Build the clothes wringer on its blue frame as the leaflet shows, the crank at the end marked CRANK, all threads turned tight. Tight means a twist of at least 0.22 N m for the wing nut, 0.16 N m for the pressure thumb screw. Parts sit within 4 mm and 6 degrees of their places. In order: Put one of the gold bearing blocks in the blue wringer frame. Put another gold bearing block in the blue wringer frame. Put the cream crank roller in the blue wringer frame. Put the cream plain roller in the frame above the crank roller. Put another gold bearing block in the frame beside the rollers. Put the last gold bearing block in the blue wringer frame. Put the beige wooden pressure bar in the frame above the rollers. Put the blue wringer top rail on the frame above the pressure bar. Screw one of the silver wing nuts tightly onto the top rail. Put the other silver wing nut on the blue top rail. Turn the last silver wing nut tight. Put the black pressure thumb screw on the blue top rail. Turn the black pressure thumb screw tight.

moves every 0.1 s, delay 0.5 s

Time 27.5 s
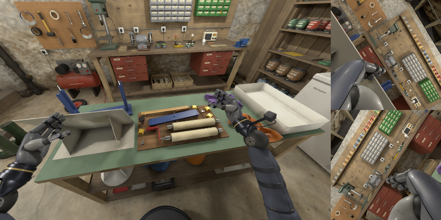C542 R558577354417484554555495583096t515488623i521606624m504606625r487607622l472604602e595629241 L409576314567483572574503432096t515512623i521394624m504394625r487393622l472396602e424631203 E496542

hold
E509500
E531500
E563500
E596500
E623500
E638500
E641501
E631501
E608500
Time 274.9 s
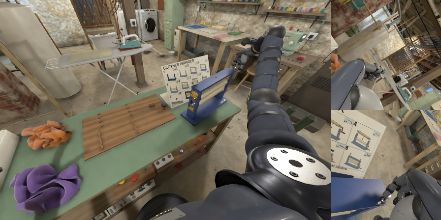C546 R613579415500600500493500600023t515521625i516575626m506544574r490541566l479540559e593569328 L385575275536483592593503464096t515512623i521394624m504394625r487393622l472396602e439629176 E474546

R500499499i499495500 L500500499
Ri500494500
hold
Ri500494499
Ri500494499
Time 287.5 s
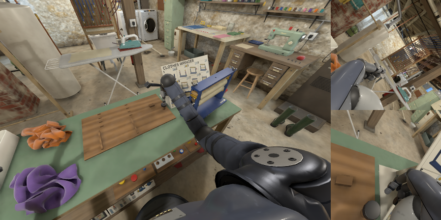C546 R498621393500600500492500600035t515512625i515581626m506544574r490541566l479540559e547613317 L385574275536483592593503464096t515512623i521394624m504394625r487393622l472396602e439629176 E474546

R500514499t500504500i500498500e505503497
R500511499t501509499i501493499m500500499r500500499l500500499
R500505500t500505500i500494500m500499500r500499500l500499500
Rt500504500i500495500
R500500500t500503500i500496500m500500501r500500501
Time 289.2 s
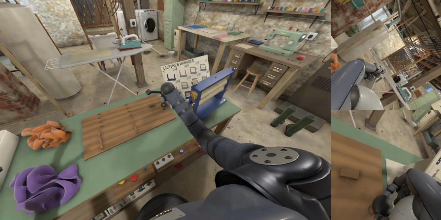C546 R498632393500600500492500600019t515523624i516571625m506544569r491540561l479540555e549617313 L385574275536483592593503464096t515512623i521394624m504394625r487393622l472396602e439630176 E474546

R500479500e500479500 L500479500e500479500
R500480500e500479500 L501480500e501479500
R500481500m500501499r500501499l500501499e500479500 L501480500e501479500
R500480500e500479500 L500480500e501479500
R500479500e500479500 L500479500e500479500
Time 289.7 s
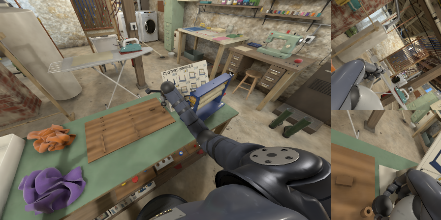C546 R498630393500600500492500600019t515523624i516571625m506544565r490540558l479541552e549616314 L385573275536483592593503464096t515512623i521394624m504394625r487393622l472396602e437630177 E474546

R500479500r500502499e500479500 L500479500e500479500
R500479500e500479500 L500479500e501479500
R500482500e500480499 L500483500e503479499
R500488499e501484498 L500489500e505483499
Re501493499
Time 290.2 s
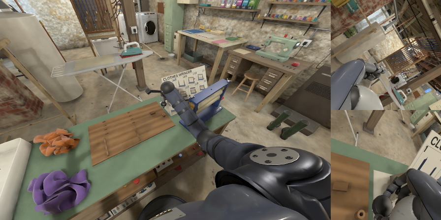C546 R498631393500600500492500600020t515523624i516571625m506545563r490542556l478542551e549616314 L385573275536483592593503464096t515512623i521394624m504394625r487393622l472396602e438630177 E474546

hold
hold
hold
L500499499
R503497500500498500500
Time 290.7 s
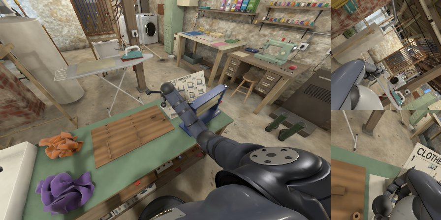C546 R498632393500600500492500600020t515523624i516571625m506545563r490543556l478542550e549617313 L385575275536483592593503464096t515512623i521394624m504394625r487393622l472396602e439630177 E474546

R514491502501494500500
R525485504502489500500
R533481504502485500500 L501499500
R537478504503483501500
R538476505503482501500
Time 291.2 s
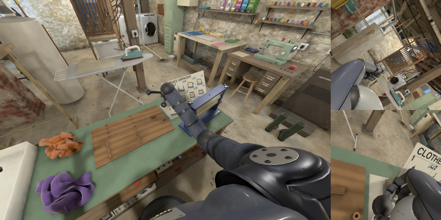C546 R498632393500600500491500600020t515523624i516571625m506545563r490543556l478542550e550617313 L385574275536483592593503464096t515512623i521394624m504394625r487393622l472396602e439630176 E474546

R539476505502482500500
R539476505502482500500
R540476504502482500500
R542475503501483499500
R543474503501483499500
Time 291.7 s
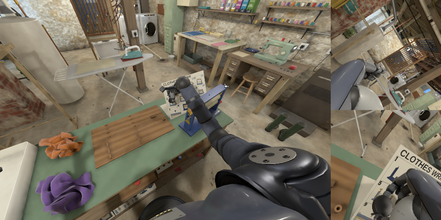C546 R515622395499600505464495593020t515523624i516571625m506545563r490543556l478542550e566614314 L385574275536483592593503464096t515512623i521394624m504394625r487393622l472396602e439630176 E474546

R543474503500482499500
R544476501499482499500
R544479499499482499500
R543483497499482498500
R543486495498483498500
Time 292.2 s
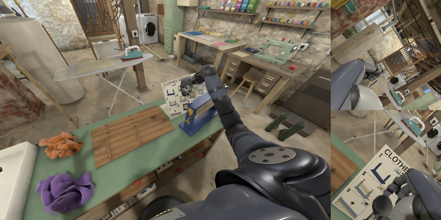C546 R537609397498600508435493576020t515523624i516571625m506545563r490543556l478542550e583604316 L385574275536483592593503464096t515512623i521394624m504394625r487393622l472396602e439630176 E474546

R542490494497483498500
R540495495497482498500
R534502498497484499500
R519509505498489499500
R505514509499493499500
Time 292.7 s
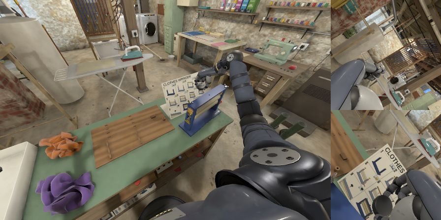C546 R561598396499600505414496550020t515523624i516571625m506545563r490543556l478542550e593591318 L385574275536483592593503464096t515512623i521394624m504394625r487393622l472396602e439630176 E474546

R498510507499497499500
hold
hold
hold
hold
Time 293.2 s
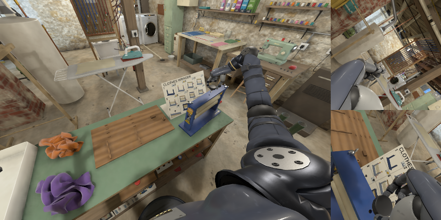C546 R575600397499600501404499528020t515523624i516571625m506545563r490543556l478542550e594583322 L385574275536483592593503464096t515512623i521394624m504394625r487393622l472396602e438630176 E474546

R500500500
R500505500
R501510499500500501500
R501513499
R501512500
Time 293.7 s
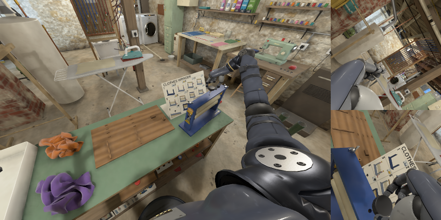C546 R575601398500600500404500527020t515523624i516571625m506545563r490543556l478542550e593583323 L385574275536483592593503464096t515512623i521394624m504394625r487393622l472396602e439630177 E474546

R500512500
R499511500
R499507500
hold
hold
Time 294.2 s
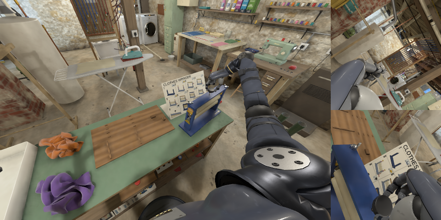C546 R575606397499600500404499527020t515523624i516571625m506545563r490543556l478542550e594585321 L385574275536483592593503464096t515512623i521394624m504394625r487393622l472396602e439630176 E474546

hold
R500501501500522500500t501516496i501484496
R500501501500545500500t502517496e514529471
R501501500500554501500
R501501500500554501500
R500501500499554500500
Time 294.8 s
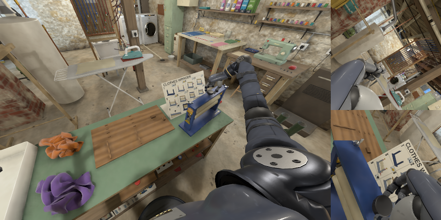C546 R575609397499600500404499528020t516523624i516571625m506545563r490543556l478542550e594586321 L385574275536483592593503464096t515512623i521394624m504394625r487393622l472396602e439630177 E474546

R500501501499554500500e492517493
R500501500500554500500
R500501500500554500500
R501501500499554500500
R500501500499550500500t500512497i502487497
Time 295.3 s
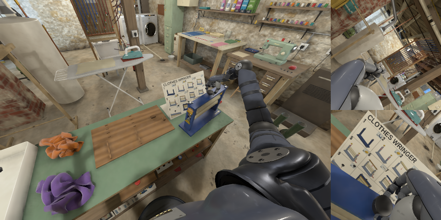C546 R575609397499600500454499589020t516523624i515571625m506545563r490543556l478542550e599599308 L385574275536483592593503464096t515512623i521394624m504394625r487393622l472396602e439630177 E474546

R500500500499532500500t500504499i501496499
R500500500499512500500t500499500i500501500
Rt501498500i500502500
Rt501497500i500503500
Rt500496500i499504500
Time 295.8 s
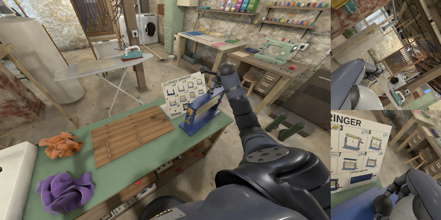C546 R575609398498600501550500586020t517523624i515571625m506545563r490543556l478542550e588603314 L385574275536483592593503464096t515512623i521394624m504394625r487393622l472396602e439630176 E474546

R500500500t500495500i500505500m500499505r500498504l500498504
Rt499496500i500503500m500498507l501497504
R499500499m500498508r500498507l500499504
R496500495500500499500m500500506r500500504l500499502
R494500489500499498500m500501504r500500504l500500502
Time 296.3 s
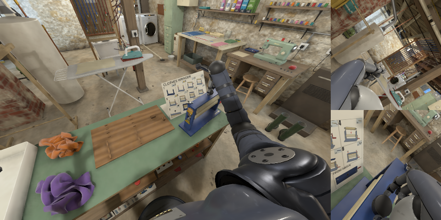C546 R575609398498600500566501575024t516520624i515574625m506545563r490543556l478542550e585603315 L385574275536483592593503464096t515512623i521394624m504394625r487393622l472396602e438630177 E474546

R501500479500493499500
R506500472499488500500i500497500r500500502l500500502
R495500473499485500500i500492500m500500501r500500502
R481500483500485500500i501490500l500500502
R474500501500484500500i502490500r500499501
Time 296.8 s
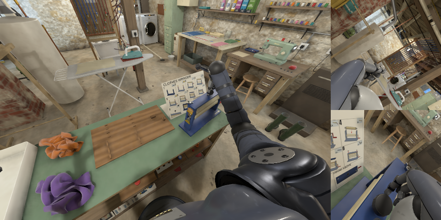C546 R574609396499600500566500575030t515516624i515579625m506543572r490541562l478540555e585604314 L385574275536483592593503464096t515512623i521394624m504394625r487393622l472396602e439630176 E474546

R476500517500483500500i503492500r500499501l501500502
R492502527499484500500i502502501
R512503526499484500500i501506501
R529501511500485501500i500508501
R535499495501485501500i499509501
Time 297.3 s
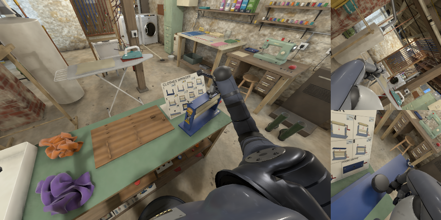C546 R571609386500600500548500588029t515515624i514576625m506543574r490541565l478540558e590608308 L384574275536483592593504464096t515512623i521394624m504394625r487393622l472396602e437630177 E474546

R530500480500486500500i498504500 L503498499
R514500472500486500500i498494500
R493501476500485500500i499488500 L500500499
R477500487499484500500i501485500 L497501498
R472500504499483500500i503487500
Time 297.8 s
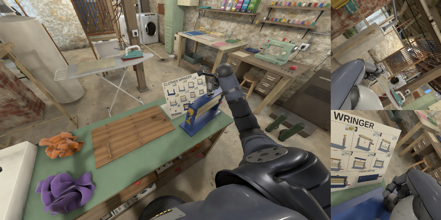C546 R574609394500600500520500598032t515516624i518582626m506543574r490540566l479540559e597604305 L385575275536483592593503464096t515512623i521394624m504394625r487393622l472396602e439629176 E474546

R475501520500482500500i502497500 L494503500
R495502529500483500500i501505501
R517503527500485500500i500509501
R534501511500486501500i499509501 L505498501
R537500494500486500500i498506500
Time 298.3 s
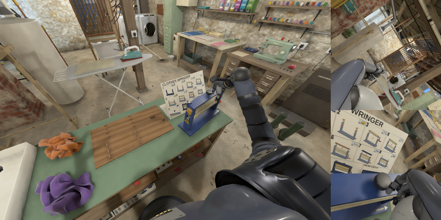C546 R574609386500600500494500600027t515515624i514572625m506543574r490540566l479540559e598605301 L384574275536483592593504464096t515512623i521394624m504394625r487393622l472396602e437630177 E474546

R525500480500485500500i498497500 L503498500
R508500474500485500500i499490500
R487500479500485500500i502486500
R471500490499483500500i503486500 L496501496
R469501508499482500500i502497500
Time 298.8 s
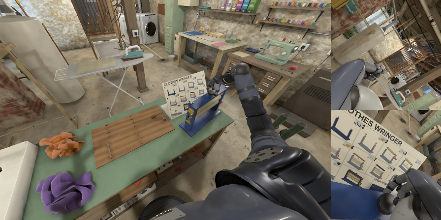C546 R579610394500600500466500594034t515516624i516586626m506544574r490540566l479540559e603599303 L385575275536483592593503464096t515512623i521394624m504394625r487393622l472396602e439629176 E474546

R482501525499483500500i501504501
R504502531500484500500i500508502
R524502527500485500500i498511502
R535502511500486500500i498506500
R532501494500486500500i498499499 L503499501
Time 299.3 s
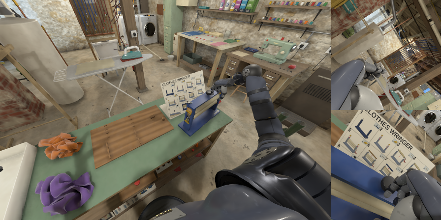C546 R577609387500600501442500581026t515515624i515570624m506543574r490540566l479540559e603599304 L384574275536482592593503464096t515512623i521394624m504394625r487393622l472396602e438630177 E474546

R518500480501486500500i500493500
R501500474500485500500i502487501
R480499475499482500500i504481501 L499500496
R463500480498479500500i505479500 L497500492
R459500501499479499500i503496500
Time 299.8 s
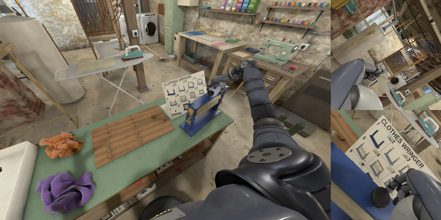C546 R583610396500600500421500561035t515516624i514588625m506543574r490540566l479540559e603590310 L385574275536483592593503464096t515512623i521394624m504394625r487393622l472396602e438630176 E474546

R469500527500483498500i501508501 L490504496
R484502530500490499500i499513502
Ri498514502
R507503503500500501500i498508501 L507497504
hold
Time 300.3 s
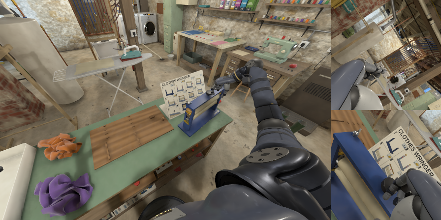C546 R578610390499600500408499539023t515515624i517564623m506543574r490540566l479540559e598590314 L384574275536483592593504464096t515512623i521394624m504394625r487393622l472396602e436630177 E474546

Ri499501500
hold
hold
R502503503
R502502502
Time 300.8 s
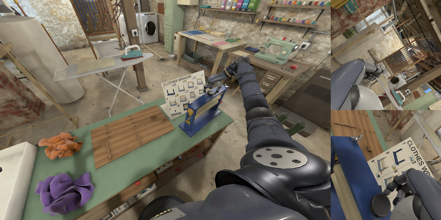C546 R574611397500600500404500528031t515515624i516578626m506543574r490540566l479540559e594586319 L384574275536483592593503464096t515512623i521394624m504394625r487393622l472396602e437630176 E474546

hold
hold
hold
hold
R500500499t500507501i500493500
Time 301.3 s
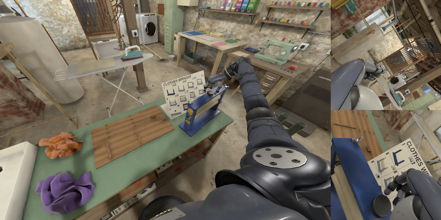C546 R574611397500600500404500528031t515515624i515579626m506543574r490540566l479540559e594586320 L385574275536483592593503464096t515512623i521394624m504394625r487393622l472396602e438630176 E474546

R498499497t500512501i500488500
Rt500501500i500497500
Rt500506499i500494499m500500499r500500499l500500499
Rt502514496i502488496m500500497r500500497l500500498
R500500500500504500500t502523494i502480494
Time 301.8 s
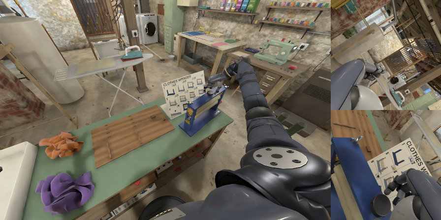C546 R575611398500600500404500528030t515515624i515579626m506543574r490540566l479540559e595586320 L385574275536483592593503464096t515512623i521394624m504394625r487393622l472396602e438630176 E474546

R500500500500523500500m500500497r500500497l501500497
R500499500500543500500t502522495i502481495m500500497r500500497 L500500499
R499499500500553500500m500500497r500500497l501501498e514524470
R499499500500555500500m500500497r500500497l500500498
R499500500500555500500m500500497r500500497l500500498
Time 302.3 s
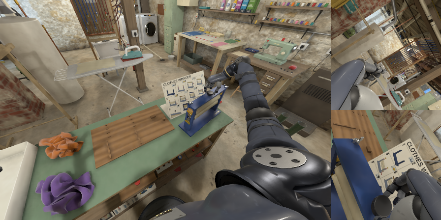C546 R574610397500600500404500528020t515521624i516570625m506544572r490540564l479540558e595587319 L385574275536483592593503464096t515512623i521394624m504394625r487393622l472396602e438630176 E474546

R499500500500555500500e493515495
R498500500500555500500t504522494m500500497r500501497l500501498
R499500500500556500500
R500500501500556500500t510521495m500500497l500501498
R498499500499552499500t514521495m500501498r499501499
